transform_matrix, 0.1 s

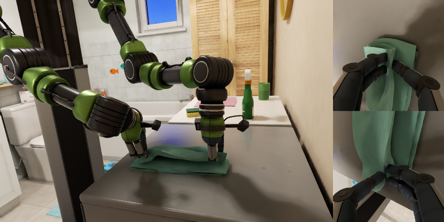R 477 182 905, -36 33 -87, 73 -48 -48, 2, tips 0 -15 145, 12 5 146, -12 3 146. L 613 350 903, -37 33 -87, 61 -62 -50, 3, tips 0 12 146, 12 -7 148, -12 -8 147. Camera 1120 -10 1191, -89 39 -25, 42 90 -9
right matrix: 0.577 0.732 -0.362 0.477 0.814 -0.479 0.328 0.182 0.067 -0.484 -0.873 0.905; gripper: 0.002; thumb: 0.000 -0.015 0.145; index: 0.012 0.005 0.146; middle: -0.012 0.003 0.146
left matrix: 0.697 0.612 -0.374 0.613 0.716 -0.617 0.326 0.350 -0.031 -0.495 -0.868 0.903; gripper: 0.003; thumb: 0.000 0.012 0.146; index: 0.012 -0.007 0.148; middle: -0.012 -0.008 0.147

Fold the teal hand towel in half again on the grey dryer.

right matrix: 0.459 0.821 -0.340 0.480 0.879 -0.363 0.310 0.178 0.131 -0.441 -0.888 0.903; gripper: 0.000; thumb: 0.000 -0.009 0.142; index: 0.012 0.001 0.144; middle: -0.012 -0.003 0.144
left matrix: 0.698 0.612 -0.374 0.615 0.716 -0.617 0.326 0.348 -0.031 -0.495 -0.868 0.899; gripper: 0.000; thumb: 0.000 0.002 0.142; index: 0.012 0.000 0.145; middle: -0.012 0.000 0.144
